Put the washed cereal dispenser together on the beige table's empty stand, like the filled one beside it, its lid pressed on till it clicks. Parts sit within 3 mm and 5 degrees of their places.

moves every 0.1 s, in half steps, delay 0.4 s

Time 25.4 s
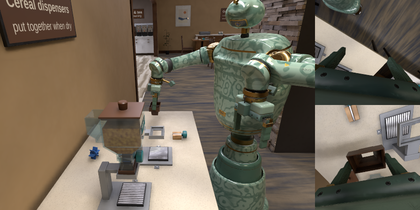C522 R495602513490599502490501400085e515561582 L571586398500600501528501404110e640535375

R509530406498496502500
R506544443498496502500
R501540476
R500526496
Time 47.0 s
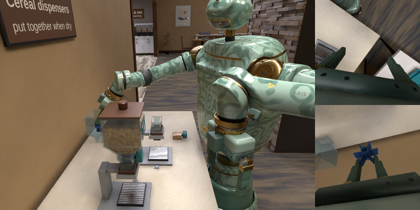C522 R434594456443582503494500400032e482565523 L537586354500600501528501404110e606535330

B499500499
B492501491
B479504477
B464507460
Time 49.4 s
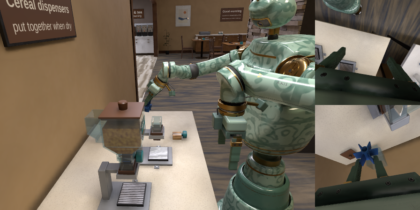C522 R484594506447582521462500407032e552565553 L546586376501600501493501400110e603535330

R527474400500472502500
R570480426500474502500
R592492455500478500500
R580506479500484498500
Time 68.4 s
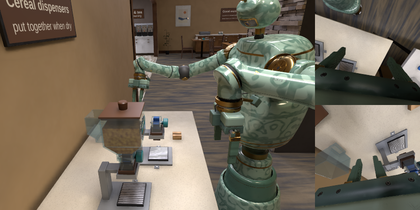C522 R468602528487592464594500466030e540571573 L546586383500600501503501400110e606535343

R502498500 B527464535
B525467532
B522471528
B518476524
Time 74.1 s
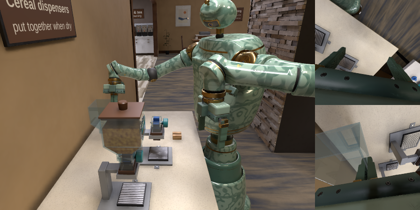C522 R441602514496592462600500490003e491574584 L541586399500600501528501404110e609535376

R577422453e481454476
R577424453500498500500
R579424451
R579430451
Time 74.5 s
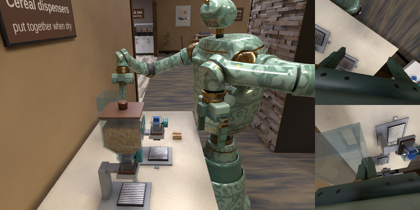C522 R454588506497592461600500491003e488566584 L541586399500600501528501404110e609535376

R575436453498496502500
R558460465
R540482477
R521496490500500500500
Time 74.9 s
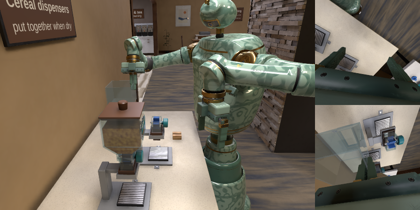C522 R471571496497592462600499492003e484555579 L541586399500600501528501404110e609535376

hold
hold
R500496500
R502496500
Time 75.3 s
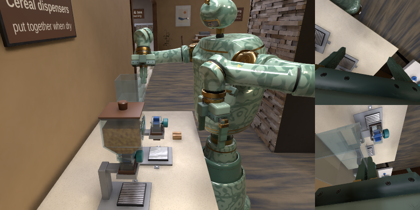C522 R483563488497592461600500493003e482547573 L541586399500600501528501404110e609535376

R513498492
R530500484e498504482
R553500474
R571500466
R578498459498500502500
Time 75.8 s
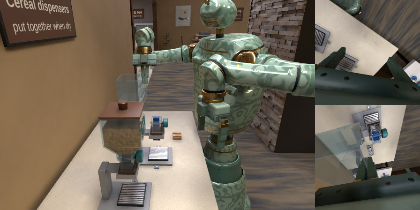C522 R485562487498592461600500493003e482547572 L541586399500600501528501404110e609535376

R580500459
R572504464498500500500
R561510471e505502457
R538518482
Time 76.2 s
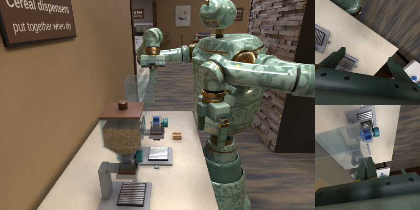C522 R496563481497592461600500493003e482545566 L541586399500600501528501404110e609535376

R517526492
R506524499
R500518502
R500516502
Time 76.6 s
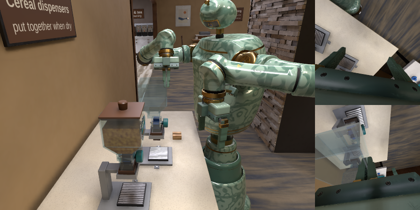C522 R510565474497592460600500493003e482543556 L541586399500600501528501404110e609535376

R500512500
R500508500
hold
R502498502
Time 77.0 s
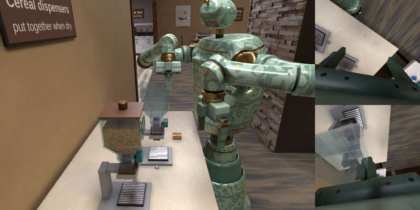C522 R511569474497592460600500493003e483547555 L541586399500600501528501404110e609535376

hold
R500500502500500500522
hold
hold
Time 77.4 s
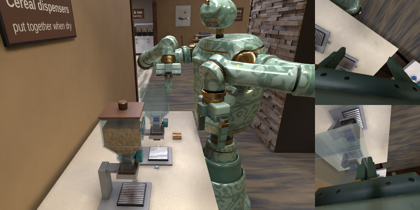C522 R511571473497592460600500493003e483549555 L541586399500600501528501404110e609535376

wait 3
R500482500
R500464500
R502446500
R498440504500504500500e500454496
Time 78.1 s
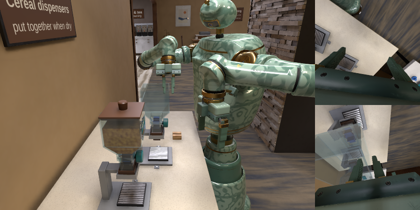C522 R511572474497592460600500493025e483549555 L541586399500600501528501404110e609535376

R486446518502514500500e498450514
R472460535502524500531e498452532
R454476558504532500500e496462557
R440486575506536499500
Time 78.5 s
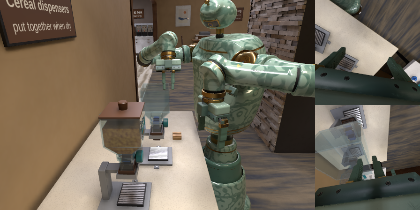C522 R511565473497592460600500493025e483543555 L541586399500600501528501404110e609535376

R433500586506538497500
R430512589504538498500
R430522591504536498500e509516596
R432532588506534497500e513522583
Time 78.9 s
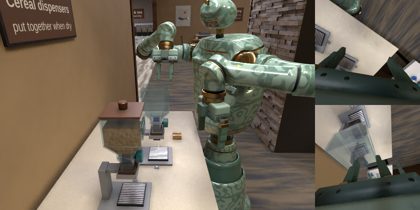C522 R506556480491592463597500478056e482533561 L541586399500600501528501404110e609535376

R433540586506534497500e517528581
R435544584506532499500e521530576
R435548584504532500500
R439552581504530498500
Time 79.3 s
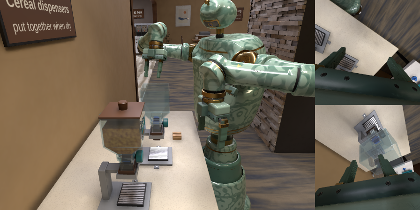C522 R491558498484593468588499453056e483533581 L541586399500600501528501404110e609535376

R441558579504530498500
R442560577504528498500
R444564575504528498500
R444566575504528498500
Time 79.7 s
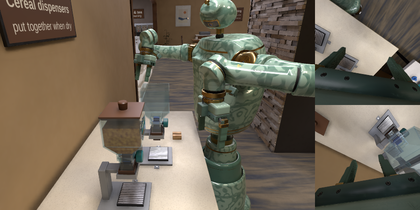C522 R477567516479595476575500433056e487539597 L541586399500600501528501404110e609535376

R446570573502528498500
R448572570502526498500
R447574568502526498500
R449576566502526498500
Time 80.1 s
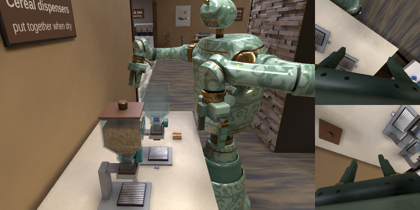C522 R465580532477596482559500419056e493546609 L541586399500600501528501404110e609535376

R453578564502526498500
R453580564502526498500
R454582560502526500500
R456584557500524498500
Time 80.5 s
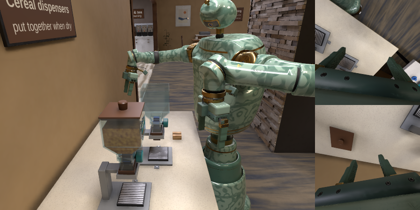C522 R453595547476596488542500409056e499553616 L541586399500600501528501404110e609535376

R458586555500524498500
R458588553500526498500
R461590549500526498500
R467586544500526498500
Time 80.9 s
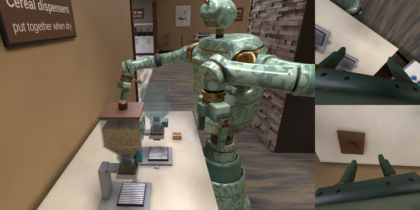C522 R443612560477597494524500403056e503559618 L541586399500600501528501404110e609535376

R477566529500522500500
R487542514500516500500
R494518503
hold
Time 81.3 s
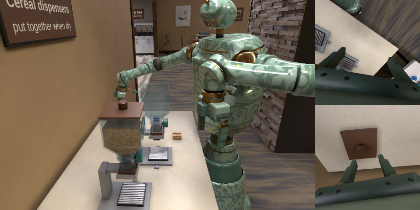C522 R434631572479598498507500400056e503565616 L541586399500600501528501404110e609535376

hold
hold
hold
R504512502500502500500
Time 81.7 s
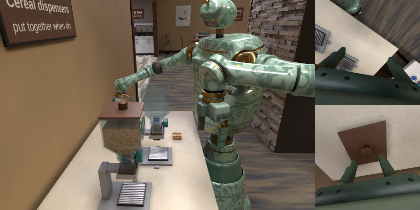C522 R431641576479598501495500400056e502569612 L541586399500600501528501404110e609535376

R506526501
R506538501
R504540500
R502538500
R502530500
